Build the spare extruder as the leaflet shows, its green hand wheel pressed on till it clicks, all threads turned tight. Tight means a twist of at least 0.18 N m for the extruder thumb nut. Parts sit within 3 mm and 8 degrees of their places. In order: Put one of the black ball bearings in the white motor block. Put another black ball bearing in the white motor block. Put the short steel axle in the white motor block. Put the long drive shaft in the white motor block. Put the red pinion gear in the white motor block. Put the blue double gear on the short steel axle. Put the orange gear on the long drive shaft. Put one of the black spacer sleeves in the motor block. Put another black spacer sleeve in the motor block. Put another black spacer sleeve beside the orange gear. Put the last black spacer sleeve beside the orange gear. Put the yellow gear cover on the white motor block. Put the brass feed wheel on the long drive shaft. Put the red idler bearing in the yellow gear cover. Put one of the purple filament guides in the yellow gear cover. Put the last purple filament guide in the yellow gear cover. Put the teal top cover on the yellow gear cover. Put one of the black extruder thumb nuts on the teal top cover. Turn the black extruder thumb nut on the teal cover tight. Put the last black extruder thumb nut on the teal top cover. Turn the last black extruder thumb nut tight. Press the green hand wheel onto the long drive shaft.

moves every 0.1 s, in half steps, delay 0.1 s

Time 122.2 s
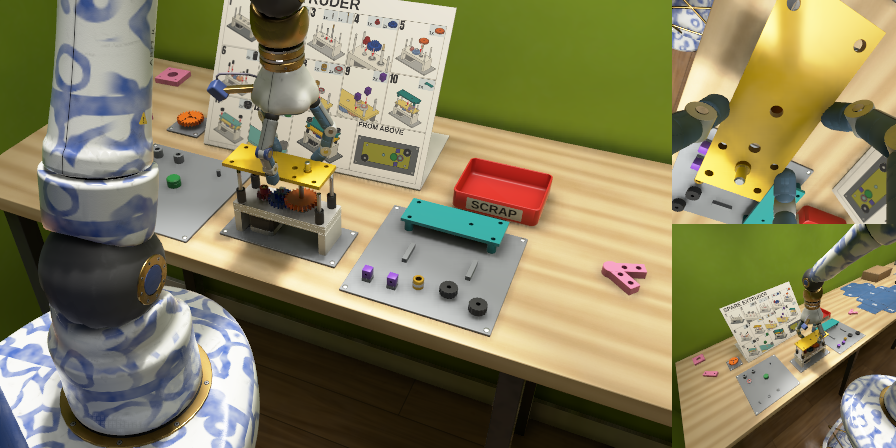C538 R478642468501600500543500590067t500451646i532518646m468520646e452533405

R507500508
R506502506
R504506502
R501508502
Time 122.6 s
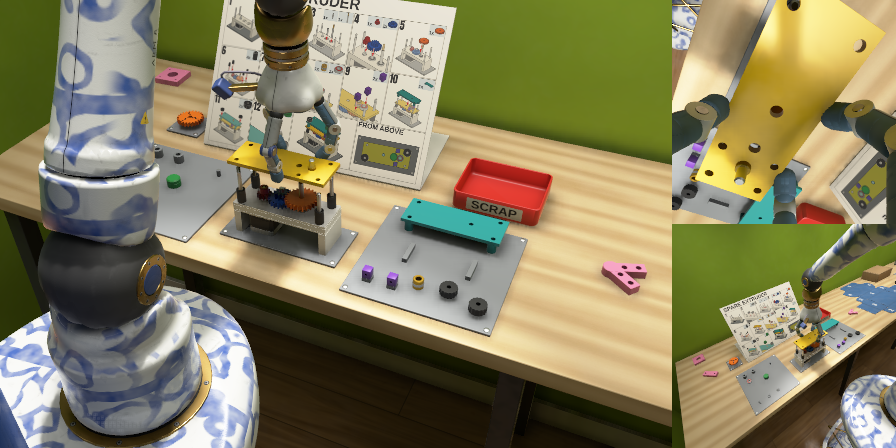C538 R479643469501600501543499590067t500451646i532518646m468520646e453533406

R500510500
R500510500
R500510500
R500510500
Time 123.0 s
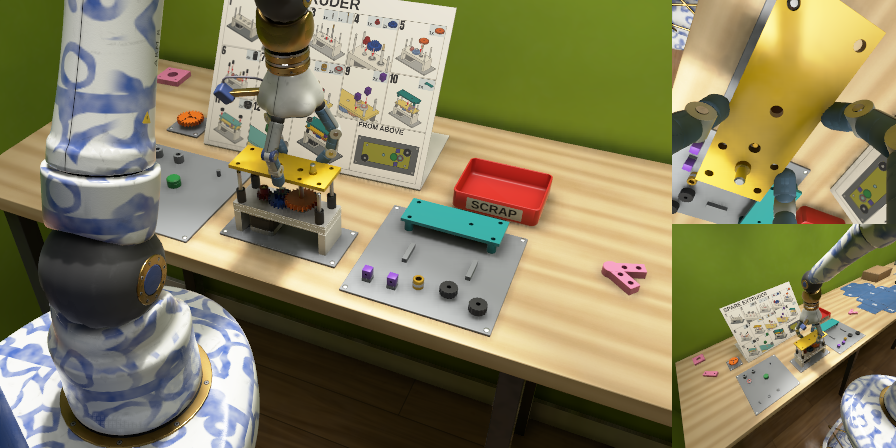C538 R479645469501600501543499590067t500451646i532518646m468520646e453534407

R500510500i499489499
R502508499
R503504498
R502502499
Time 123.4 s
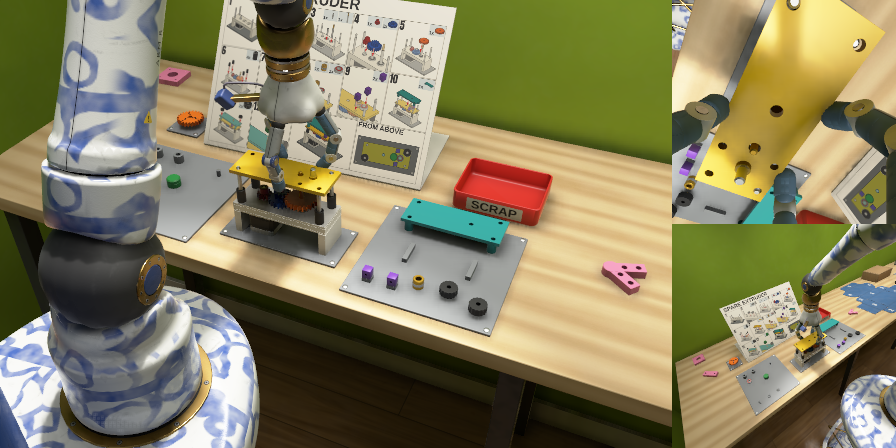C538 R479647469501600501543499590067t500451646i533518646m468520646e454535409

R501502502
hold
R498500501
R497502499
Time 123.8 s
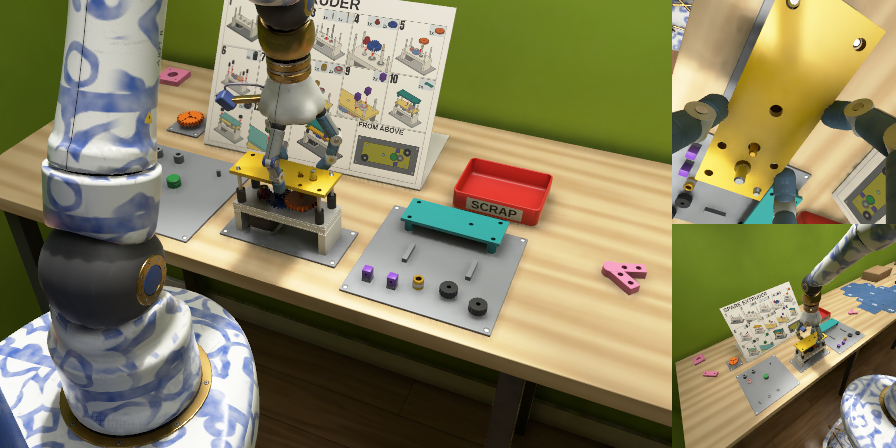C538 R479647470501600501544499590067t500450646i533518646m468519646e454535409

hold
R499500498
R501500497
hold
R502502499
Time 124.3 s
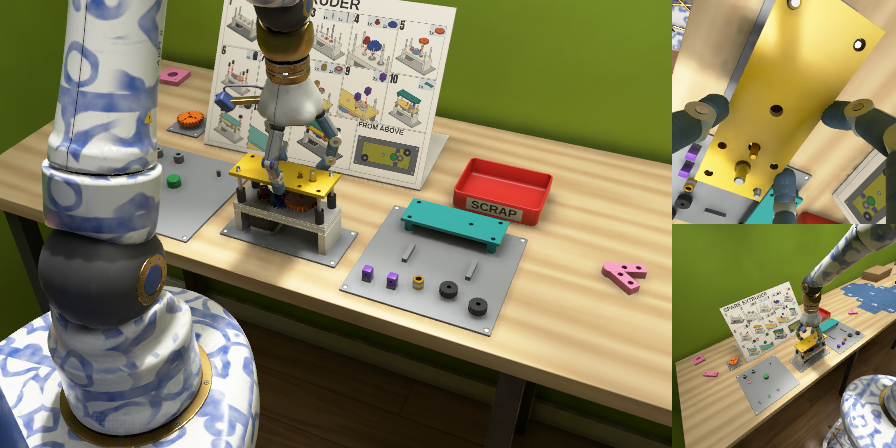C538 R479648469501600501544499590067t500450646i533518646m468519646e454535409

R500504500
R500508500
R500510500
R500510500
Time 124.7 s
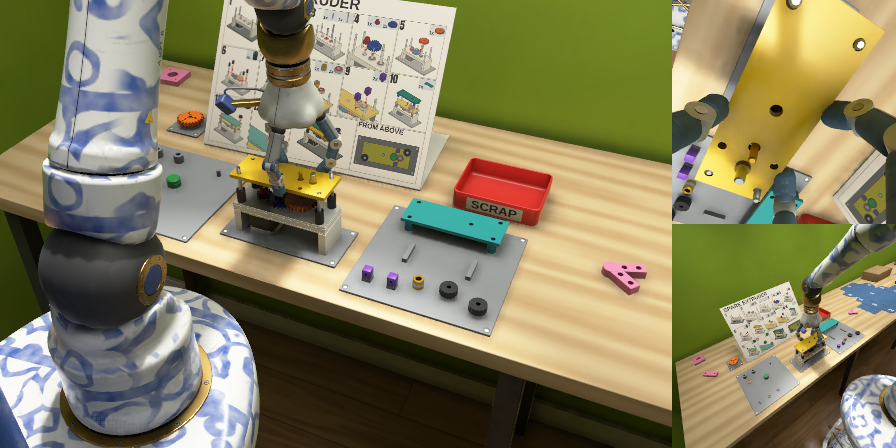C538 R479649469501600501544499590067t500450646i533518646m468519646e454535409

R500510500
R500512500
R500512500
R500510500
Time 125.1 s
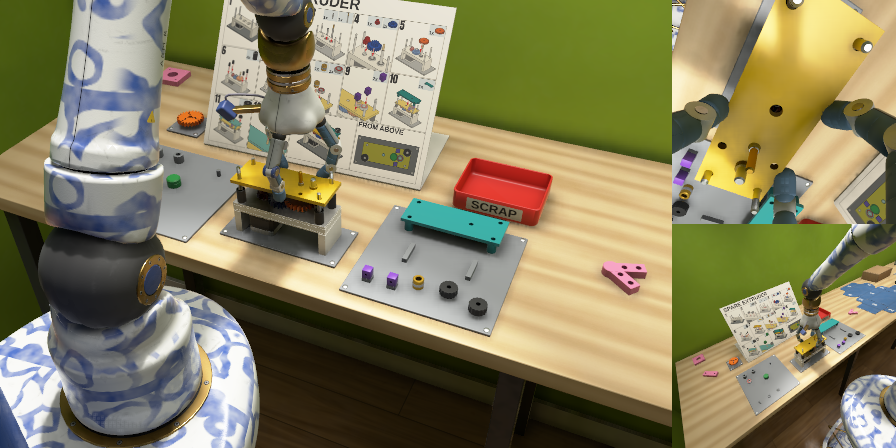C538 R479651469501600501544499590067t500450646i533518646m468519646e454536411

R500510500
R500510500
R500512500
R500512500
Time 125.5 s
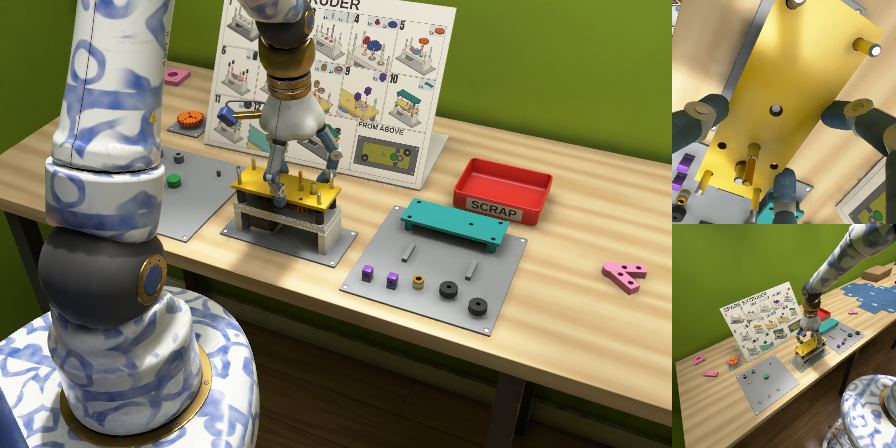C538 R479654469501600501543499590067t500450646i533518646m468519646e455536412

R500508500
hold
R500500500
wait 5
R500502500t500510499i499496499m503494499
R500504500t500499500i499500500m501500500
Ri501500500m499500500
R500502500t500499500i502500500m498500500
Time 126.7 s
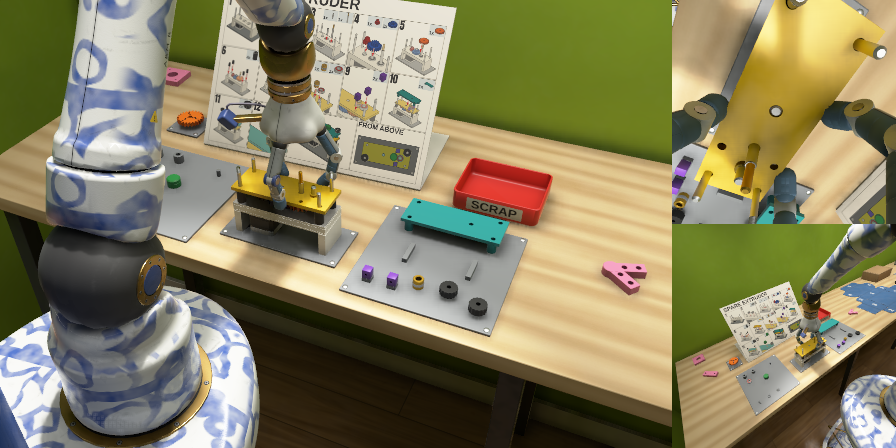C538 R479655469501600501543499590068t500449646i533519646m468520646e455537413

R502488499t500499500i503501500m497500500
R502476499t500498500i504501500m497501500
R500480500t500496501i510505501m489505501
Ri510506501
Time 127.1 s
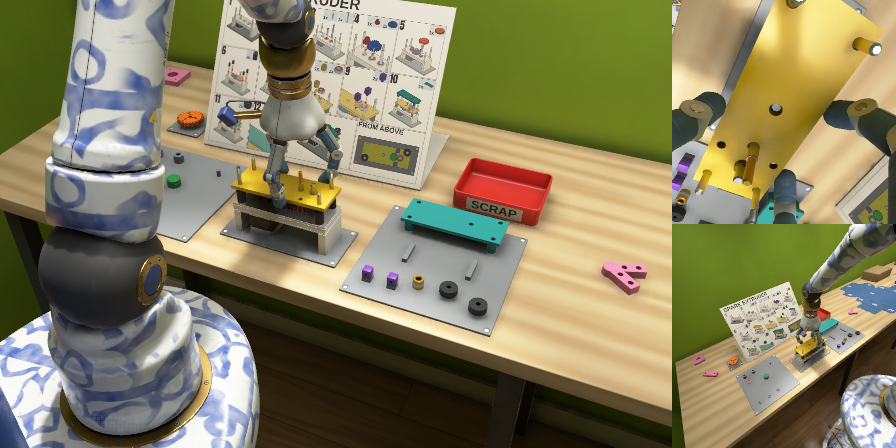C538 R479653469501600501543499590073t500447646i535520646m466521646e455536412

Rt500499500i508505500m491504500
Rt500503500i504503500m495502500
R501496497i497499500m503498500
R501476497t500508500i491495496m509495496
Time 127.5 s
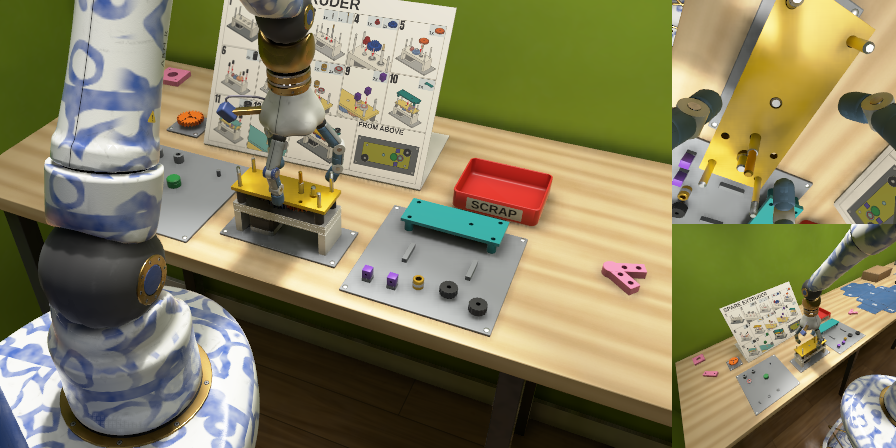C538 R479652470501600501543499590088t500445646i544525647m456525647e455536411

R504452495500498500500t500512497i490494494m510494494
R518432487500496500500t500512496i490494490m510494490
R533426473498494501500t500511492i489494489m511494489
R555448456498492501500t500511489i490494491m510494491
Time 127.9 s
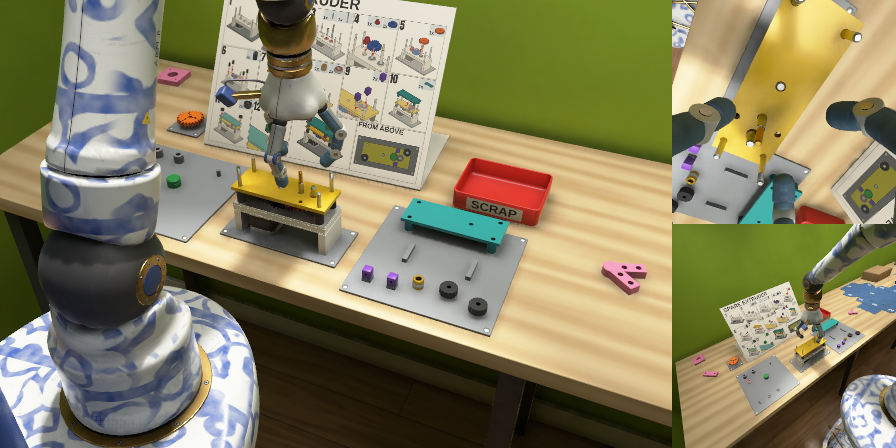C538 R481643468501600501542499591065t500457644i534519641m466519641e453533406

R573478443498492501500t500512490i490495495m510495495
R580512439500492500500t500509494i497499498m502499498
R579534437499492498500t500506498i496498500m504498500
R576548439497492499500t500504499
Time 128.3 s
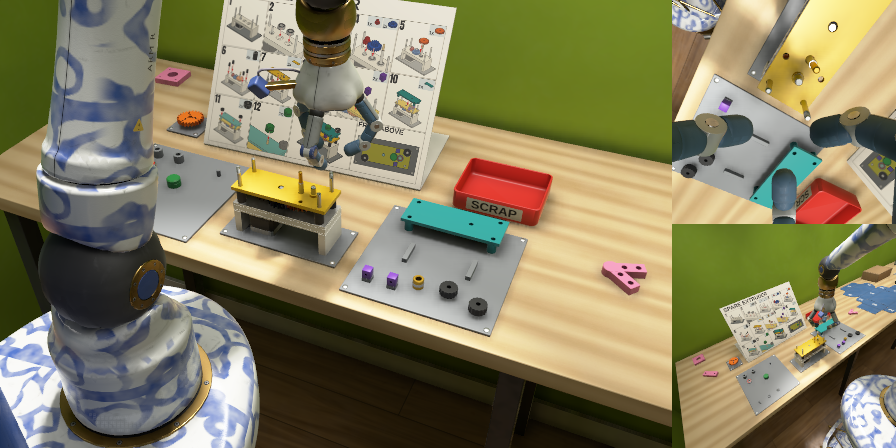C538 R494637458500600501537499593039t500470633i523514633m477514633e455531399

R573552443497492499500t500497502i498499499m502499499
R571558444500494500500t500499500i494496497m506496497
R570560445499494498500t500503500i499499500m501500500
R566564447499492498500m500500501
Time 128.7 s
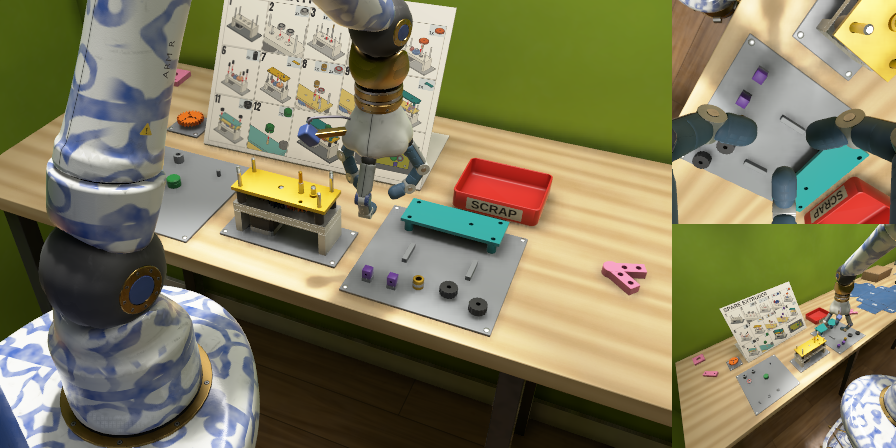C538 R509648445500600500532500595035t500471634i521512632m479512632e463534401

R559566454499492498500t500504499i502501501
R542562466
R524556481500496500500
R509542492
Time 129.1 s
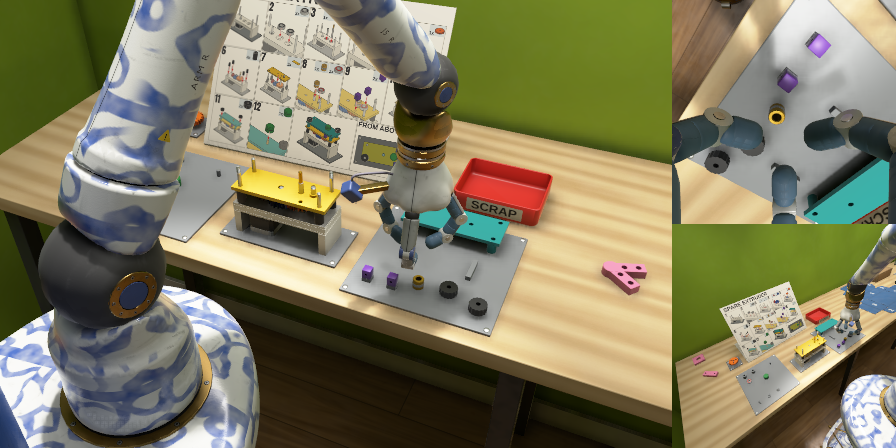C538 R521662436500600500527501596031t500476633i520512632m480512633e474539405

R503530498
R500514500
hold
hold
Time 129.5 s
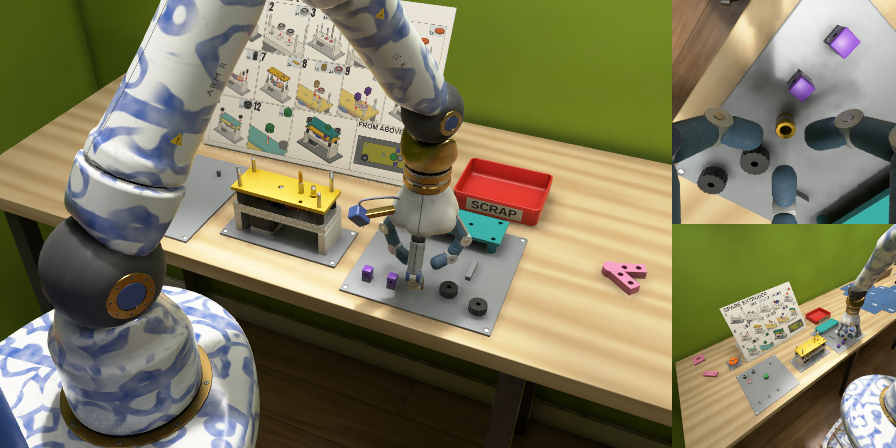C538 R522668435499600500526501597032t500476632i521512632m480512633e479543407

hold
R501508502501500497500t500505500i496498500m504497500
R499516503
R500520504i496498500m505497500
R499520503t500503500i496498500m505497500
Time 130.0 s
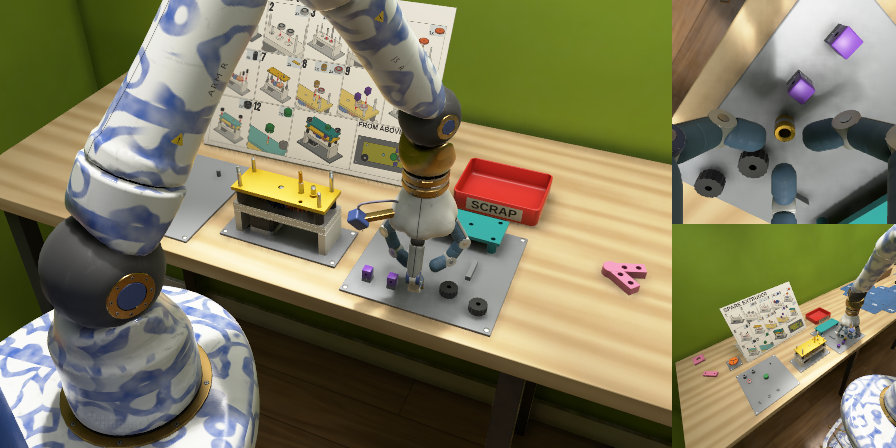C538 R523670435501600500526500597026t500479632i518511632m482510633e479543407

R501518502t500503500i496498500m505498500
R500512500t500503500i496498500m505497500
Rt500504500i496497500m505497500
Rt500504500i496497500m505497500
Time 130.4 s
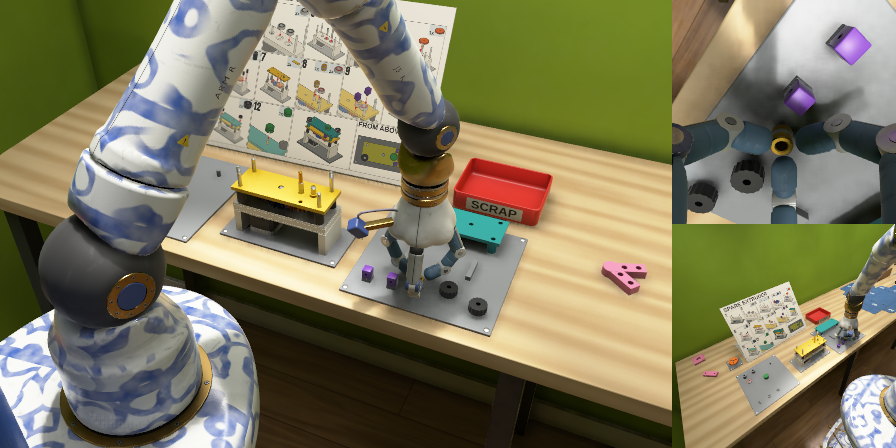C538 R523674436501600500526500597016t500483633i514508632m487508633e481545409

Rt500504500i496497500m505497500
Rt500500499i499500500m501499499
Rt500503497i496498496m505497495
Ri495498496
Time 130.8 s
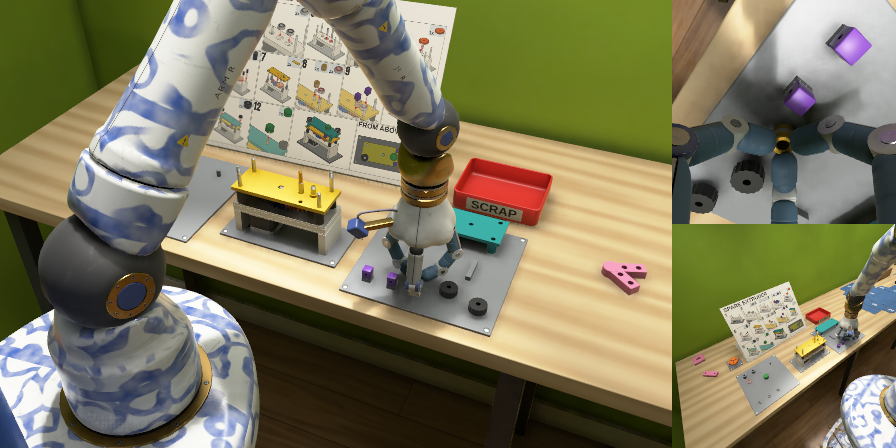C538 R523673436501600500526500597011t500485633i512507633m490506634e481545409

Rt500504498i495497496m505497496
Ri495497497m505497497
Rt500504498i494497496m506496496
Rt500505498i493496496m507496496
R500500500m507495495
R500488500t500506497i492495495m508495495
R498472501i491495494m509494494
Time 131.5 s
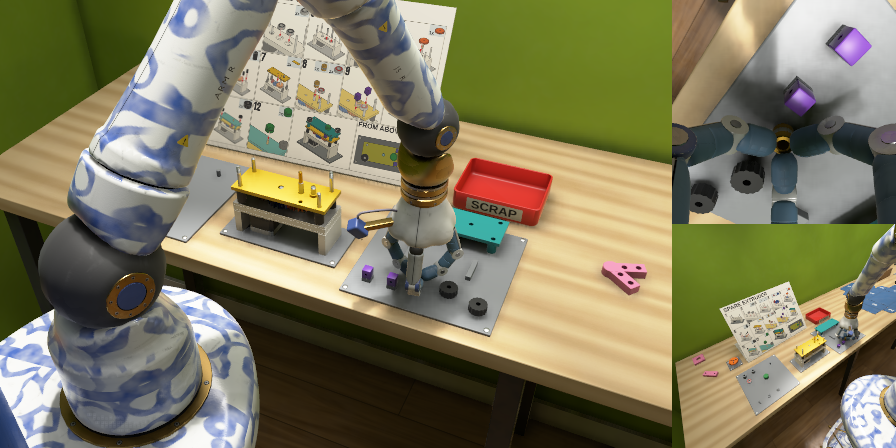C538 R522673436501600500526500597010t500486632i512507632m491506633e481545409

R483454510500492500500t500507495i490494493m510494493
R463444524500482500500t500506496i492495494m508495494
R444438540500472500500
R432436550500466500500t500507495i491495493m509495493
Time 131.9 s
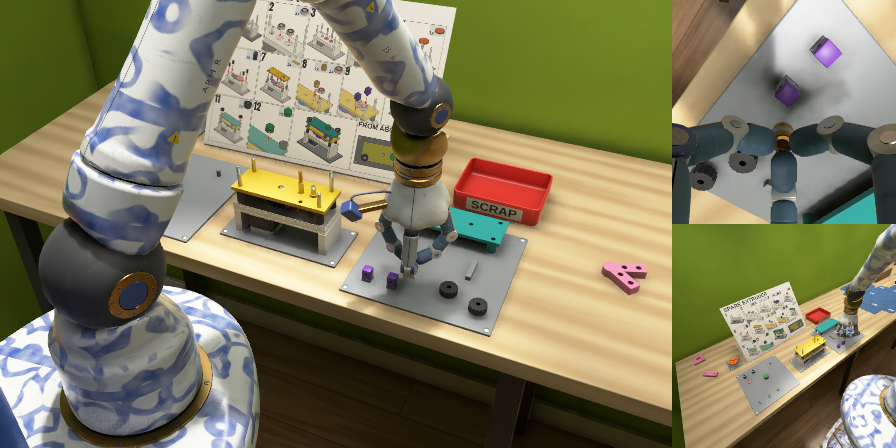C538 R519665438501600500520500598010t500485633i511506633m491505633e475540406

R423436555500464500500t500508495i490494492m510494492
R420438554500462500500i489494491m511494491
R422440553498462501500
R423442555498464501500
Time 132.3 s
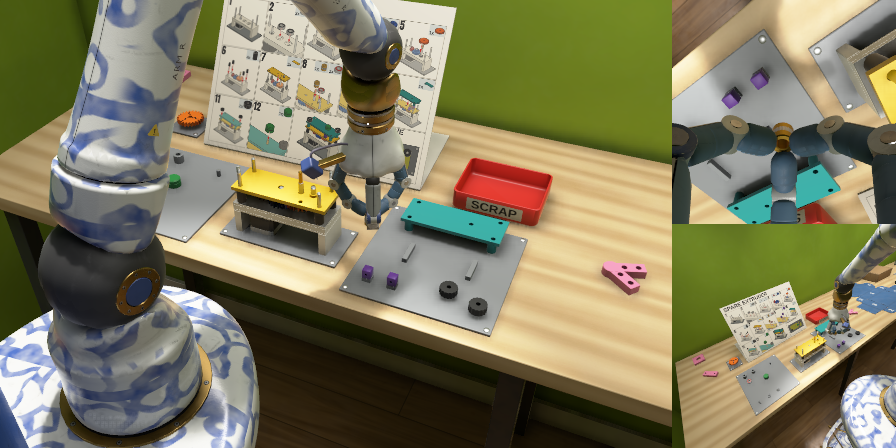C538 R504652449502600501495500600010t500486633i511506633m491505633e463534402

R423446555500464500500
R423452555500466500500
R432466547501472502500
R448482538501482502500
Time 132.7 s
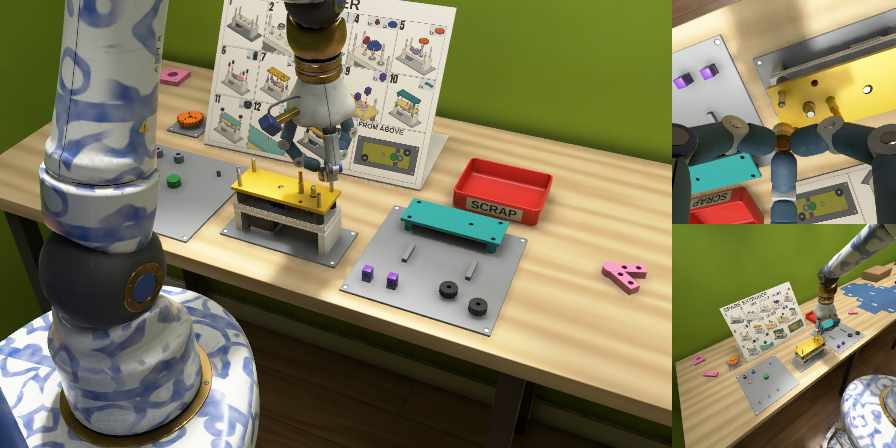C538 R488641460502600500469500595010t500486633i511506633m491505633e456532400

R473502521501490502500t500507495i490494493m509494493
R491514508t500506496i492495494m508495494
R500516500
R500510500
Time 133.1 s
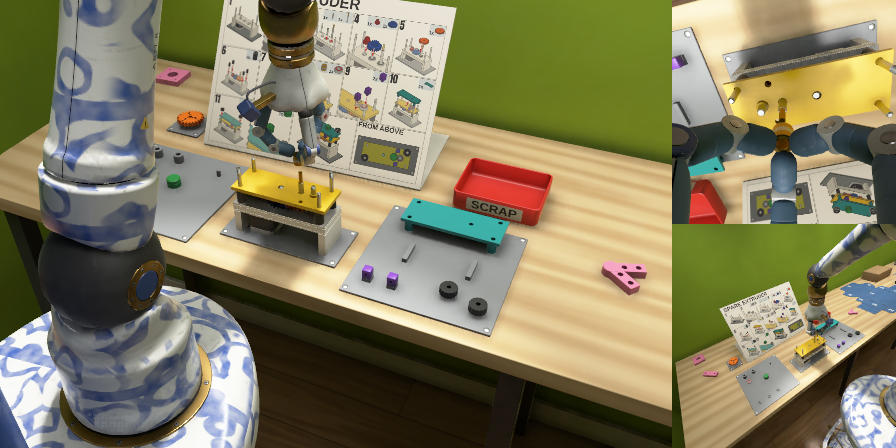C538 R481640465501600501461500592010t500485633i511506633m491505633e455532401

hold
hold
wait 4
R502502499
R501506497498500501500
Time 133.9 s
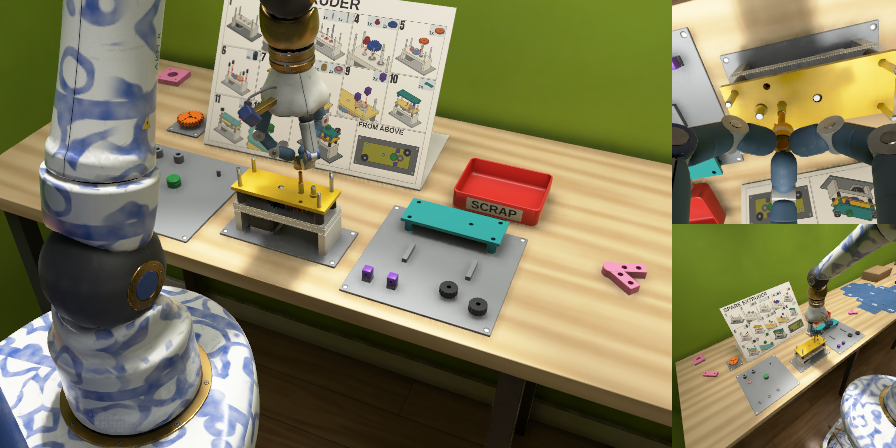C538 R481641465501600501461500592010t500485633i511506633m491505633e455532402

R501510497
R500510500
R500510500
R500510500
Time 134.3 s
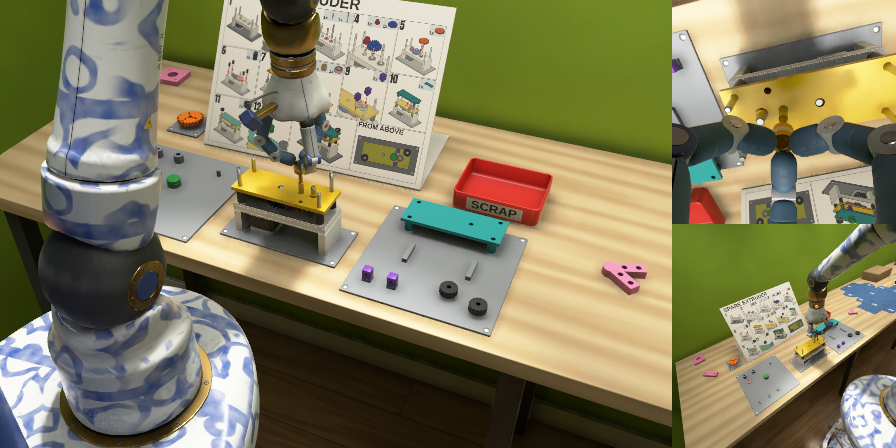C538 R481643465501600500461500592010t500485633i511506633m491505633e456533403

R500510500
R500510500
R500510500
R500510500
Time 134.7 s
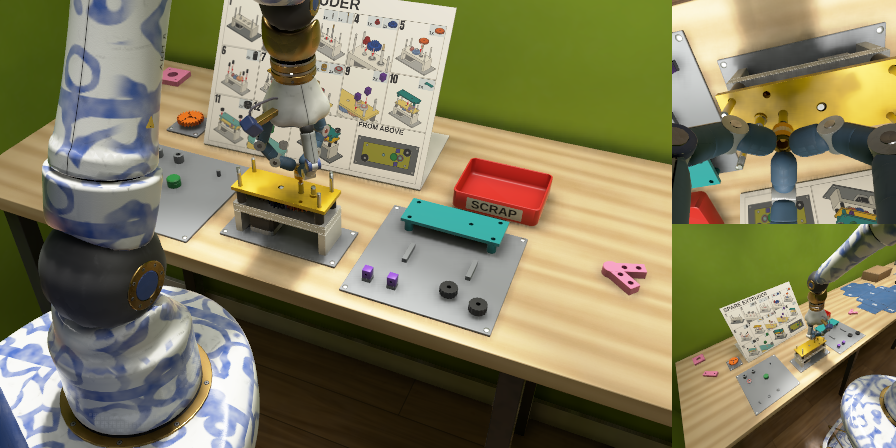C538 R481646465501600500461500592010t500485633i511506633m491505633e456533404

R500510500
R500510500
R500510500
R500510500
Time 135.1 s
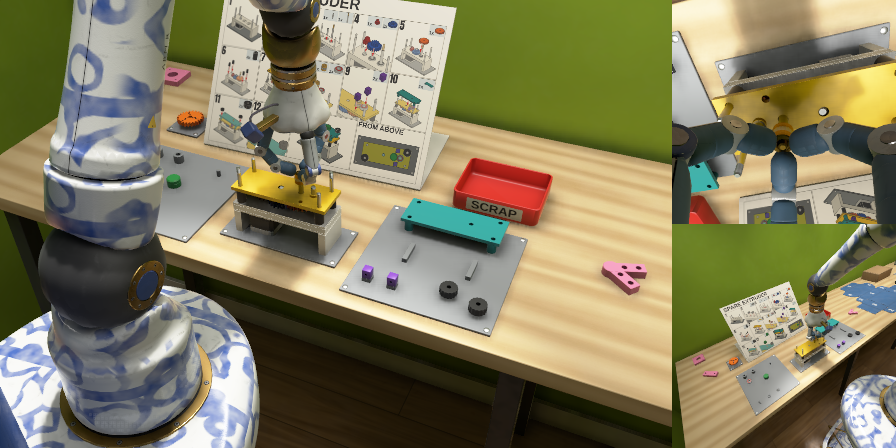C538 R481648465501600500461500592010t500485633i511506633m491505633e457534405

R500510500
R500512500
R500512500
R500510500
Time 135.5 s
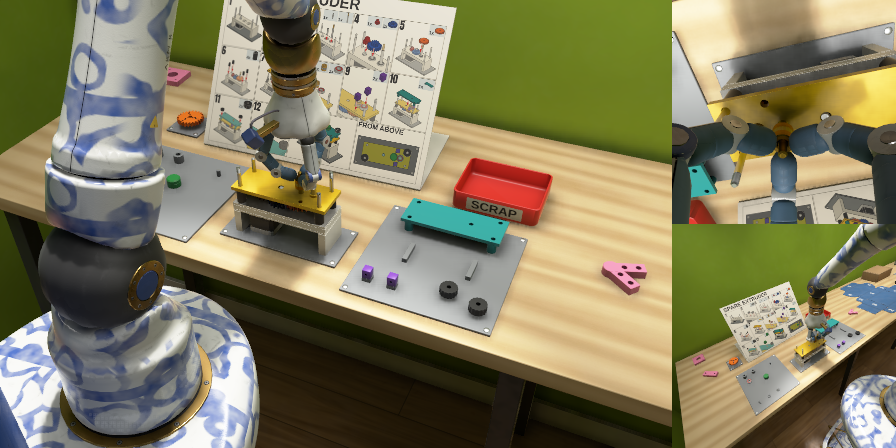C538 R481650465501600500461500592010t500485633i511506633m491505633e457534406

R500510500
R500510500
R500508500
hold
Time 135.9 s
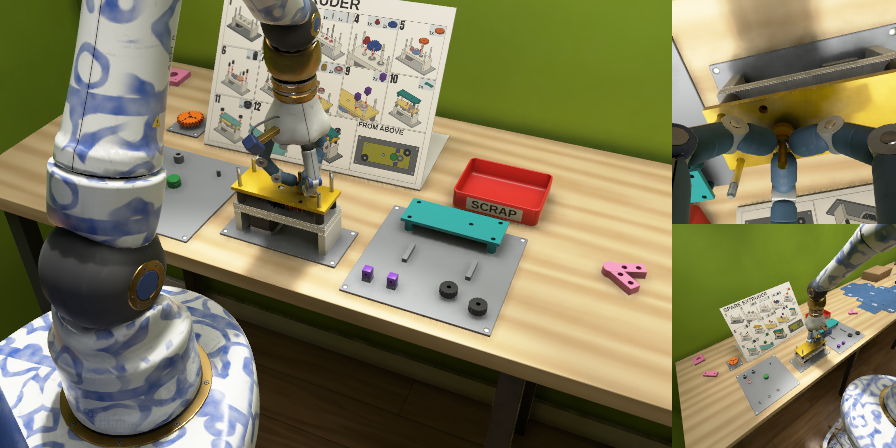C538 R481652465501600500461500592010t500485633i512506633m491505633e458535408

R500500500t500508495i491493493m509494493
hold
hold
hold
hold
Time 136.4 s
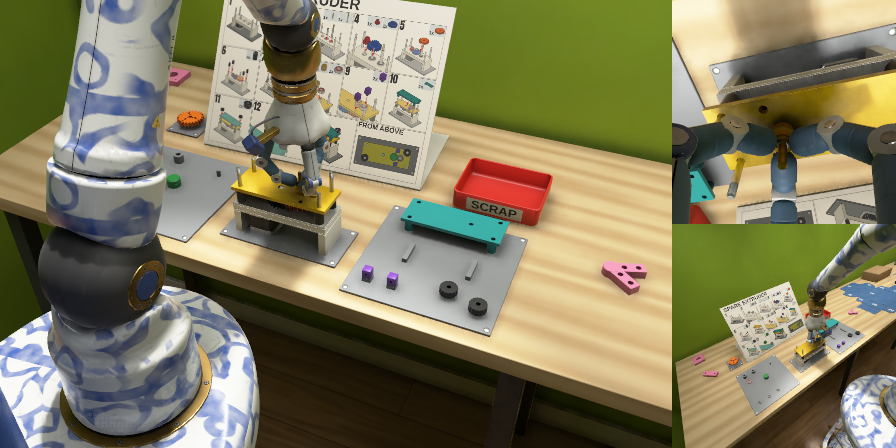C538 R481652465501600500461500592010t500485633i512506633m491505633e458535408

hold
R502502499t500505497i494496496m505497496
Rt500501499i499499499m501499499
R500504500t500499500i501500500m499500500
R500502500t500498500i502501500m498501500
R500490500t500497500
R500478500t500496500i503502500m497502500
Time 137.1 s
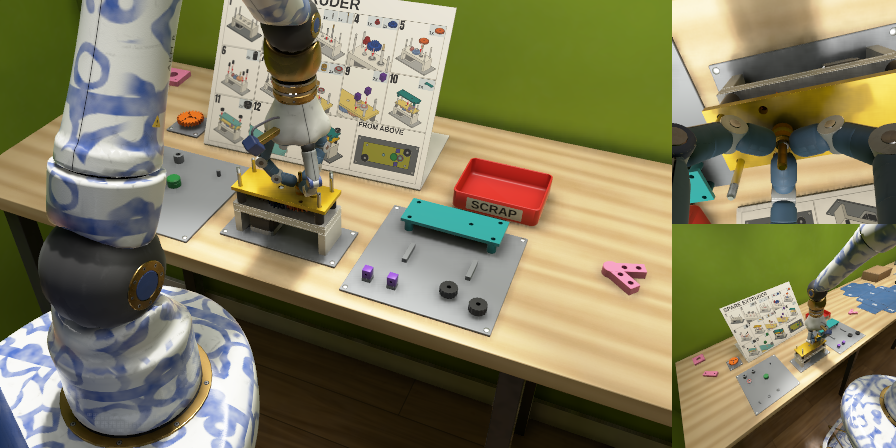C538 R481652465501600500461500592011t500485632i512506632m490505633e458535408

R500480500i504502500m494504500
Ri503502500m495503500
R500498500
hold
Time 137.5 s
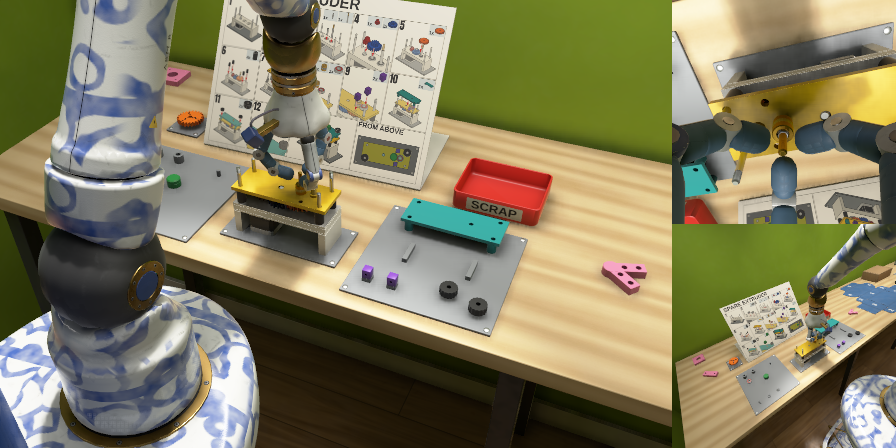C538 R481649465501600500461500592020t500481632i516509632m485509633e457534406

hold
hold
R495476503500496500500t500495500i504503500m495503500
R486454511500490500500t500491500i508505500m492505500
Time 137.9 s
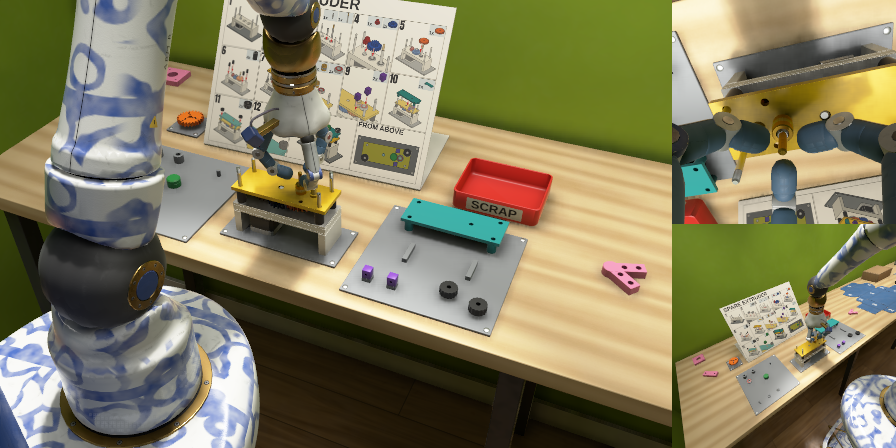C538 R481649465501600500461500592022t500481632i516509633m484509633e457534406

R459446529500478500500
R433456549500468500500
R416480561500464500500
R408508564498462501500
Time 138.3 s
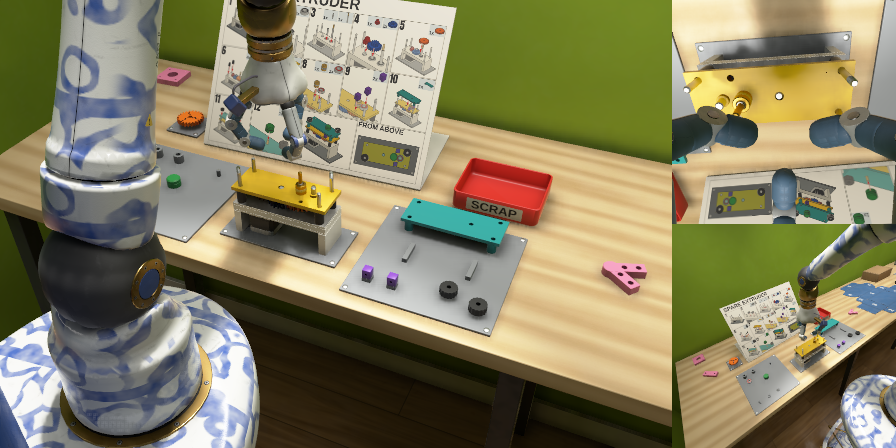C538 R471639472501600501446500584039t500472632i524514633m476514633e454533404

R409528566498462501500
R409538566500462500500
R411544562500464500500
R413546561501464502500
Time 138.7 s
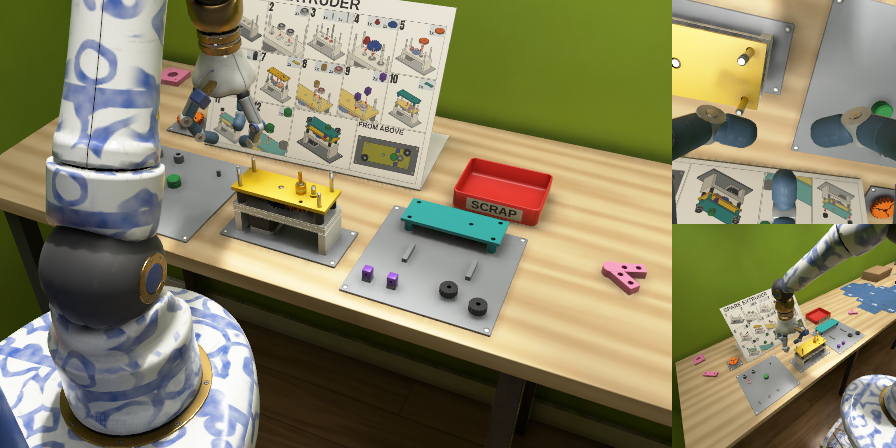C538 R452645485501600499425501566040t500472632i524514633m476514633e452537415

R412548563501462502500
R414548562503462501500
R413550561503462501500
R414548560501462502500
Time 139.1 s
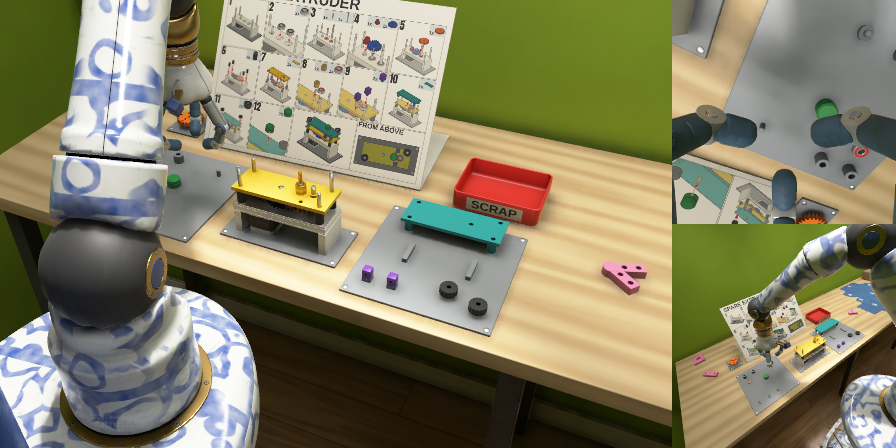C538 R434655498501600499410501544040t500472632i524514633m476514633e448547429

R416548561501464502500
R416546561503466501500
R428540552503472501500
R448532538503482501500
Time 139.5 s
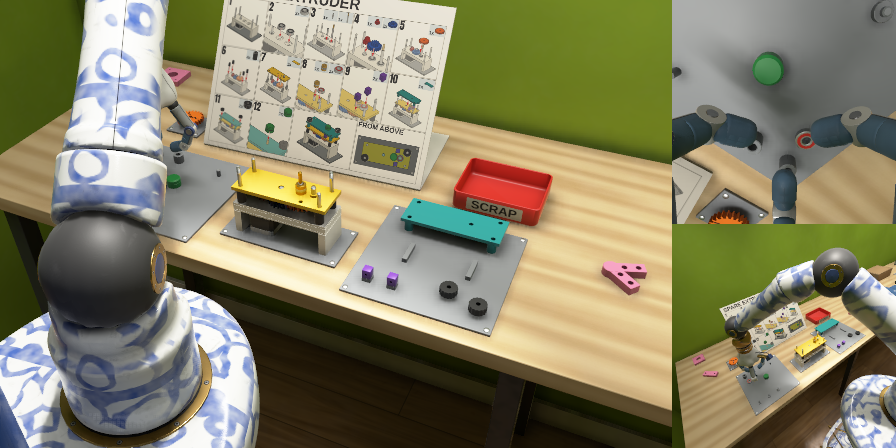C538 R416665510500600499402501519040t500472632i524514633m476514633e441561442

R473528521
R491524508502498499500
R499514503
hold
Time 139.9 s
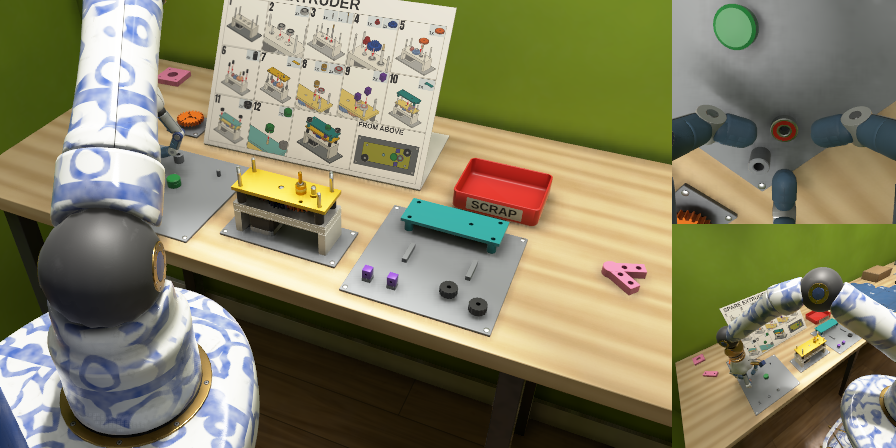C538 R411671514501600499401501514040t500472632i524514633m476514633e437568447

R502500499501500502500
hold
R502498499
hold
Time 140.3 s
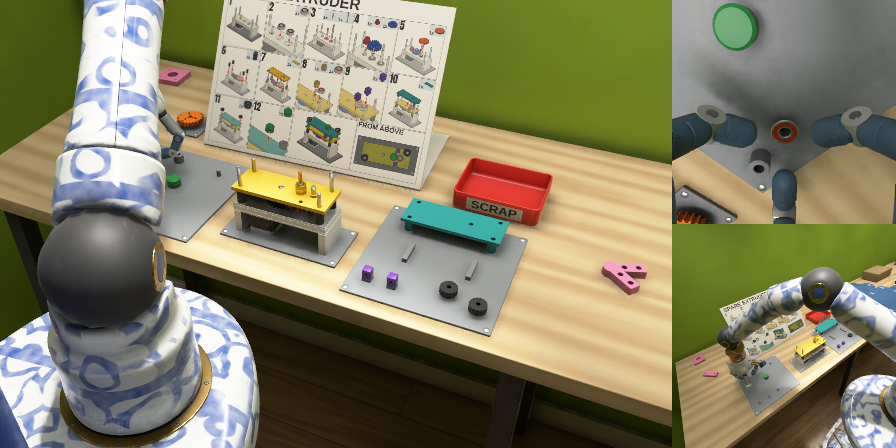C538 R411671514500600500401500514040t500472632i524514633m476514633e437569448

hold
R498506501t500506500i496497500m505497500
R498514501
R497520499i496497500
R497520499t500503500i495498500m505497500
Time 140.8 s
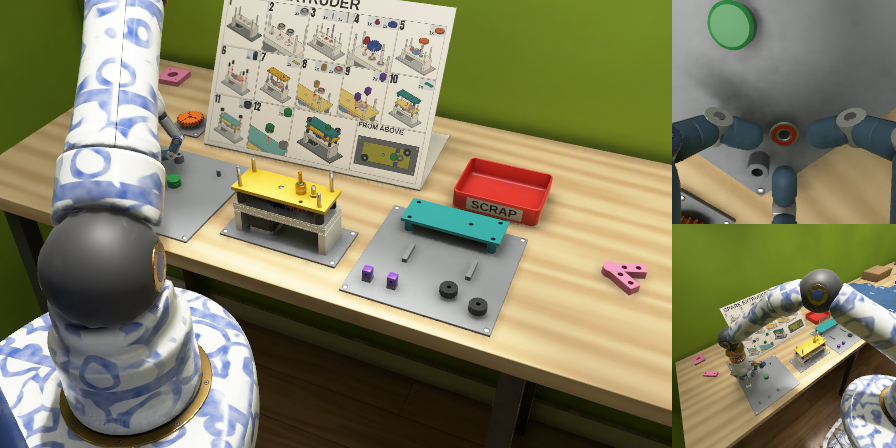C538 R411673514500600500401500514031t500477632i521512633m480512633e437569448

R498516501t500502500i495498500m505497500
R501510502t500502500i495498500
Rt500503500i495497500m505497499
Rt500504500i496497500m505497500
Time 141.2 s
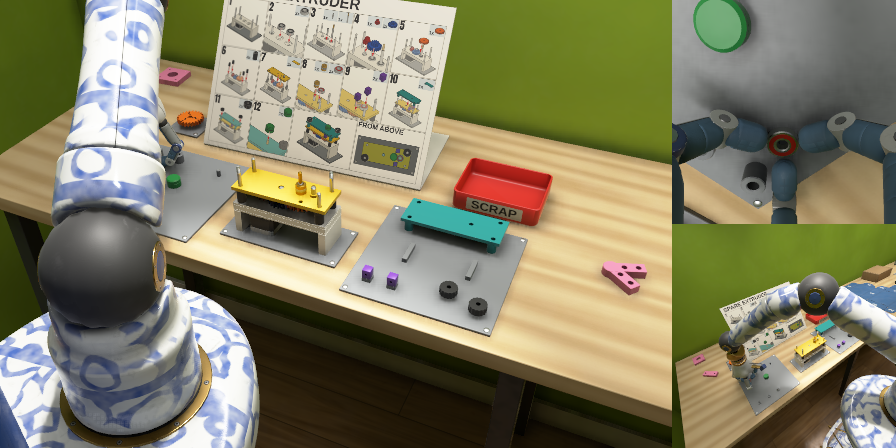C538 R411676514500600500401500514022t500479632i516510633m485509633e437571449

Rt500504500i496497500
R500500500t500504500i495497500m504497500
Rt500499500i499500499m501499499
Rt500503498i495497496m505497496
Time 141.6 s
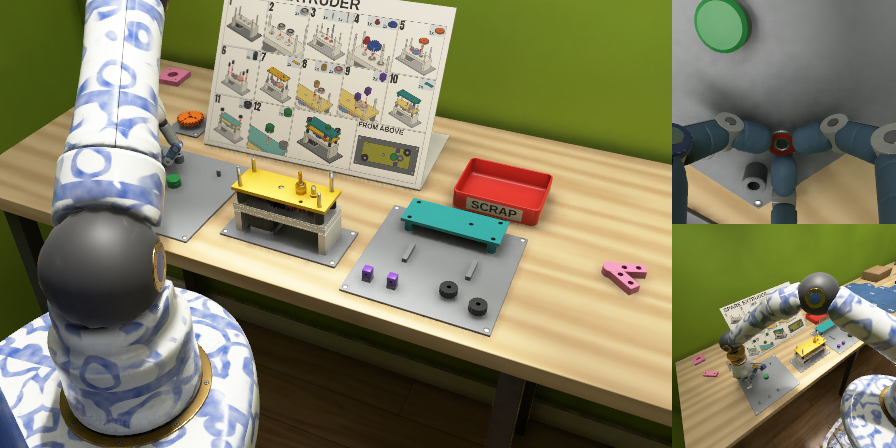C538 R411676514500600500401500514015t500482633i513507634m488507634e437571449

Rt500503497
Rt500505497i494497496m507497496
hold
Rt500506497i493496496m508496495
R500498500i492495495m509496495
R499488498
